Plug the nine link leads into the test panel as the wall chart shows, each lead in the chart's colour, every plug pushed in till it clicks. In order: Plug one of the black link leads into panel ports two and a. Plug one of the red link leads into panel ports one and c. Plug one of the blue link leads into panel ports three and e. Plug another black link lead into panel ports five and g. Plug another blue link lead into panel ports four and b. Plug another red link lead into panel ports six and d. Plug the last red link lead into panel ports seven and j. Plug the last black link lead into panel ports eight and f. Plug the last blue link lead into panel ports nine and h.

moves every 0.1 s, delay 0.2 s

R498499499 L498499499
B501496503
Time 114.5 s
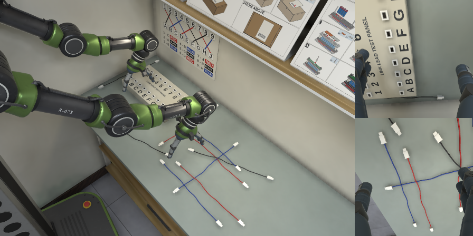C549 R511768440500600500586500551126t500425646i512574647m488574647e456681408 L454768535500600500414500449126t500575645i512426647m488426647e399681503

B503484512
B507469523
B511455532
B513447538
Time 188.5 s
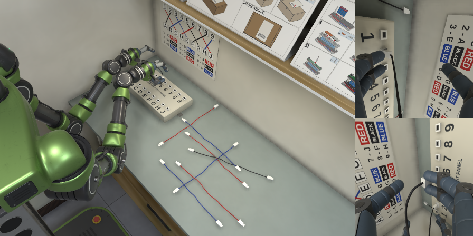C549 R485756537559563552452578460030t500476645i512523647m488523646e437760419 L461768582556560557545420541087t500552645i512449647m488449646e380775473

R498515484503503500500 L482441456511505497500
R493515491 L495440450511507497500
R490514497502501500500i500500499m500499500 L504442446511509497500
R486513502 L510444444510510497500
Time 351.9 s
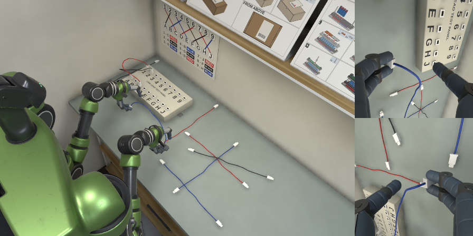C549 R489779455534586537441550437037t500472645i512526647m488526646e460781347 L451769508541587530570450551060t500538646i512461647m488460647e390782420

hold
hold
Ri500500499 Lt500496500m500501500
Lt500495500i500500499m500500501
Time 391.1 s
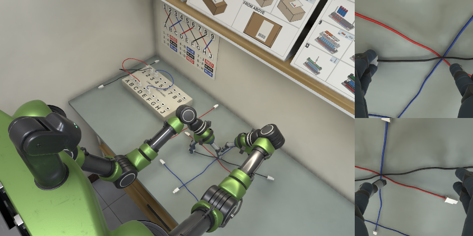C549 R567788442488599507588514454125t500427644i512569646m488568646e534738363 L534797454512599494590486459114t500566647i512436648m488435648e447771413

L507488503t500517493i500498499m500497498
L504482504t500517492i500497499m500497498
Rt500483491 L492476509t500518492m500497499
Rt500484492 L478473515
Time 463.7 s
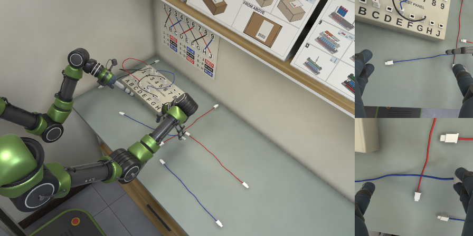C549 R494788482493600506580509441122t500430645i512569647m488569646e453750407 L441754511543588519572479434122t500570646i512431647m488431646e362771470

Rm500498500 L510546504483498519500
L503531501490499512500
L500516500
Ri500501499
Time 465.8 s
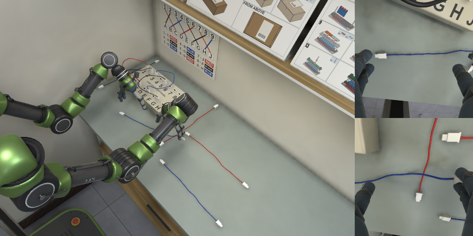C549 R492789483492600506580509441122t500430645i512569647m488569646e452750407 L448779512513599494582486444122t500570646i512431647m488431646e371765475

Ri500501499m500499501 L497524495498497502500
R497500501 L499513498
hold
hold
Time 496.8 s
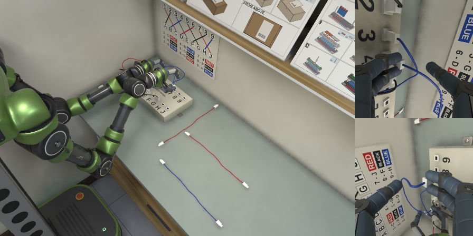C549 R499754523556567549448574458035t500473645i512525647m488526647e420775426 L480778570556561556542421544036t500527646i512474647m488474647e364774494

Ri500498499
hold
Rm500501500
hold
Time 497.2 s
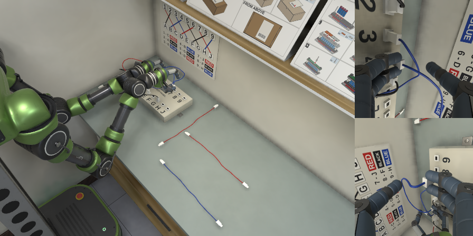C549 R499754523556567549448574458035t500473645i512525647m488526647e420775426 L480779570556561556542421544036t500527646i512474647m488474647e364774494

hold
L499499498
hold
L499500498
L499501499
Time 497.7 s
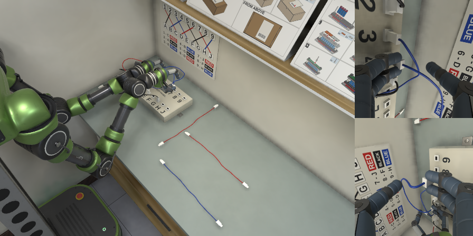C549 R499754523556567549448574458035t500473645i512525646m488525646e420775426 L480779570556561556542421544036t500527646i512474647m488474647e364774494

L499503499
L499504499
Rm500502501 L499504499
L499504499
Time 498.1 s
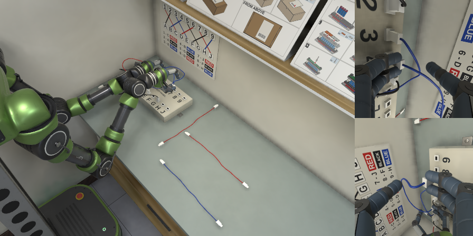C549 R499754523556567549448574458035t500473645i512525646m488525646e420775426 L480779570556561556542421544036t500527646i512474647m488474647e364774494

hold
Li500498501
Lm500499500
Ri500499500 Lm500498501
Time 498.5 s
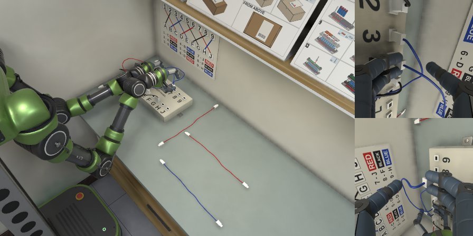C549 R498754523556567549448574458035t500473645i512525646m488525647e420775426 L480780570556561556542420544035t500527646i512475646m488476646e364774494

Li500496501
L499501500i500495501m500497501
hold
Ri500498500 Lm500496501
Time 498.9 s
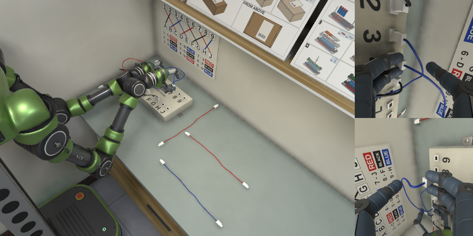C549 R498754523556567549448574458035t500473645i512526647m488526647e420775426 L480780570556561556542420544034t500527646i512476646m488476646e364774494

Rm500501500 Lt500483500
Lt500477496
Lt500476495
Lt500481493i500495501
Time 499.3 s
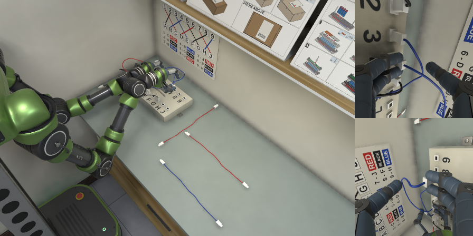C549 R498754523556567549448574458035t500473645i512526647m488526647e420775426 L480780570556561556542420544032t500525646i512476646m488476646e364774494

Ri500498499
Lt500493497
Lm500498500
hold
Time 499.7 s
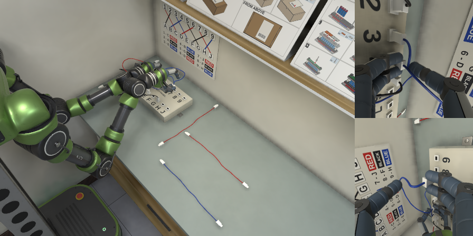C549 R498754523556567549448574458035t500473645i512525647m488525647e420775426 L479780570556561556542420544008t500500640i512475646m488475647e364774494

hold
hold
L500504500
Ri500499500 L500507500500501500500
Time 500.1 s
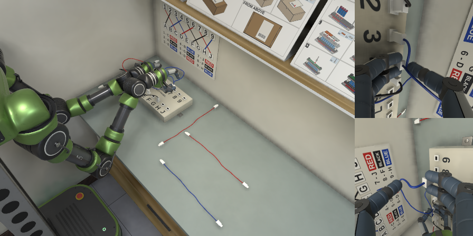C549 R498754523556567549448574458035t500473645i512525647m488525647e420775426 L479780570556561556542420544008t500499640i512475646m488474646e364774494

Rm500502500 L500509500
L500511500
L500513500
L500513500
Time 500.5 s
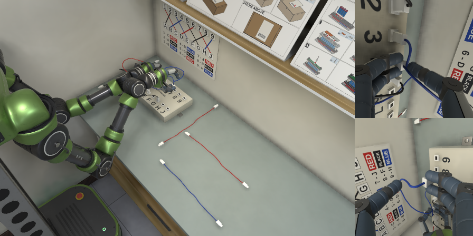C549 R498753523556567549448574458035t500473645i512525647m488525647e420775426 L479781570557561556543420543006t500499640i512476646m488475646e363774494

hold
hold
Ri500499499
hold
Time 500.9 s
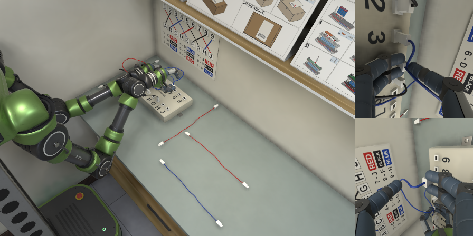C549 R498753523556567549448574458035t500473645i512525647m488526646e420775426 L479782569557560556543420543004t500500640i512479645m488478645e363774494

hold
L501511501
L501513501
L500514501
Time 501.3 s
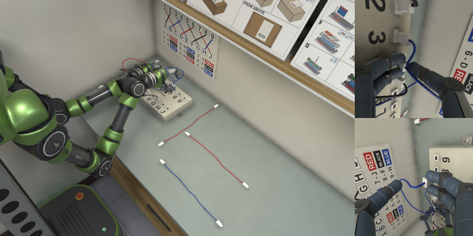C549 R498754523556567549448574458035t500473645i512526646m488526646e420775426 L479782569557561556543420543004t500500640i512480644m488479645e363774494

L500515501
Ri500498500
Rm500501501
hold
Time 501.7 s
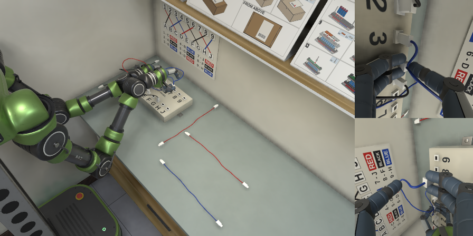C549 R498753523556567549448574458035t500473645i512526646m488526646e420775426 L479784570557560556543420543004t500501641i512481644m488480644e363774494

hold
L500504500t500529505i500494503m500494503
L500498500t500544504i500483503m500484503
L500495500t500555500i500470503m500471503
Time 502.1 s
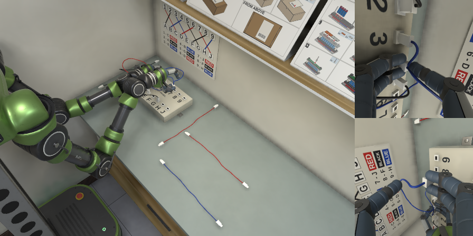C549 R498753523556567549448574458035t500473645i512525647m488525647e420775426 L479784570557560556542420543004t500502641i512481644m488480644e363774494

L499495499t500536499i500456500m500457500
L497498497t500515499i500455497m500457497
Rm500501500 L496500496t500501501i500460495m500461495
L495502496t500497501i500473496m500474496
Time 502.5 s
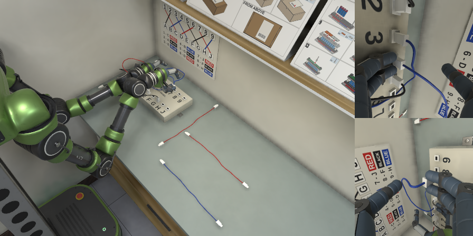C549 R499754523556567549448574458035t500473645i512525647m488525647e420775426 L480781570557560556543420543075t500555644i512461647m488463647e363774494

L494504496i500477496m500478496
L494502496m500480497
Rm500502500 L494498496i500480497m500481497
L494491497i500482497m500483497
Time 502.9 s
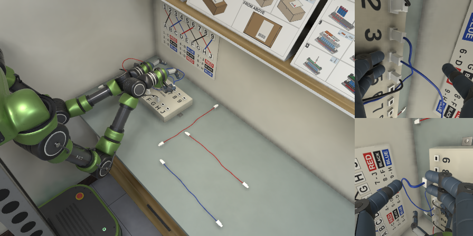C549 R499754523556567549448574458035t500473645i512525647m488525647e420775426 L479779569557560556542420543088t500553645i512448646m488447646e363774493

L495484497i500486498m500486497
L496478498i500490498m500491498
L498475498i500498500m500500501
L499480499i500513503m500513503
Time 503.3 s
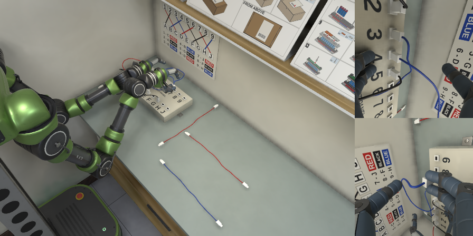C549 R499754523556567549448574458035t500473645i512525647m488525646e420775426 L477776568557561555543421543102t500553645i512433644m488433644e362775493

Li500516503m500516503
Li500515502m500514502
hold
hold
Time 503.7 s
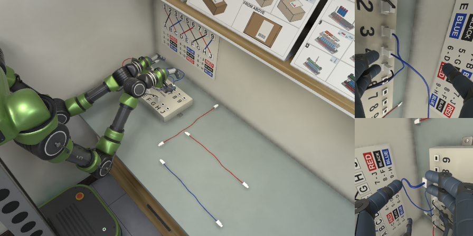C549 R498754523556567549448574458035t500473645i512525647m488525646e420775426 L477771568557561555543421543092t500553645i512443646m488444646e363774493

hold
hold
R500493492502501499500 L489491500500498498500
R501486484504503498500 L477482501499497495500
R502478476506505497500 L462469503498494490500
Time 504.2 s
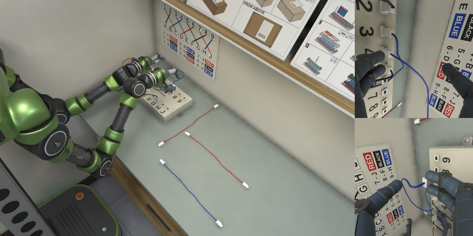C549 R499754523556567549448574458035t500473645i512525647m488525646e420775426 L477770568557561556543421543087t500553645i512449646m488449647e363774493

R500473474508506496500 L451459504496492487500
R497472478509506496500i500499500 L446452504494491484500
R493473486509505497500 L444448505492490482500
R489476497508504498500 L446446503491491481500
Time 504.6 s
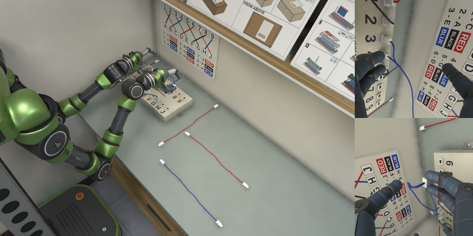C549 R499747516560562550448579466035t500473645i512525647m488525646e419776423 L465760569559556558531418548087t500553645i512449646m488449647e357777492

R484479507507502498500m500501501 L448444502489491480500
R479483520507501499500 L451441499488492478500
R474487531506500500500 L454439497486492477500
R469493544505499501500 L460438493485494476500
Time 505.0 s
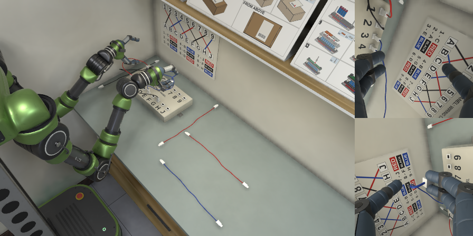C549 R496739516564555553449583475035t500473645i512526647m488526647e418777423 L448743570565549558508419559087t500553645i512449646m488449647e350779490

R466498554504498501500m500501500 L466438491484495476500
R464504562502497501500 L475443488485498477500
R465508565500496501500 L483447486486499478500
R466512566498496502500 L491453484487502481500
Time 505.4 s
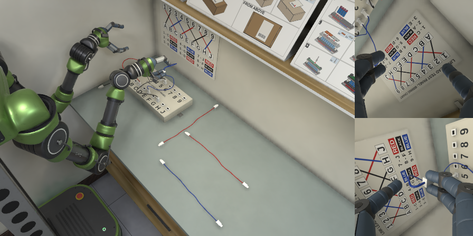C549 R486737530563553557449583479035t500473645i512526647m488525647e416775430 L436723568573540555483432571087t500553645i512449646m488449647e351779492

R467515566496496502500i500498499 L498457482488503483500
R469518566494497502500 L505461481489505485500
R470520566493497502500m500501500 L510464480490506487500
R472523565490497502500 L515467478491507489500
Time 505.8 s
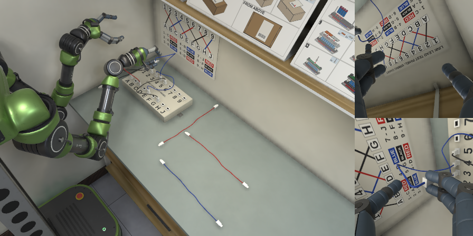C549 R475741552560555558448582475035t500473645i512525647m488525647e414769441 L433707563582530549471448581087t500553645i512449646m488449647e358776497

R474525563489497501500 L519470477492507491500
R479524554488497501500 L520476479494507493500
R484520542490497501500 L518482483496506495500
R490512525493498501500i500499500m500502500 L512489488
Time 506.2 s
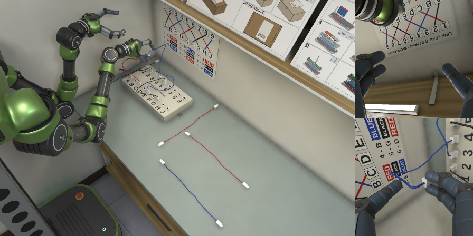C549 R466749574558563553448578465034t500473645i512525646m488525647e412759456 L438697556589524540471461587087t500553645i512449646m488449647e366771501

L506494492499502499500
hold
hold
hold
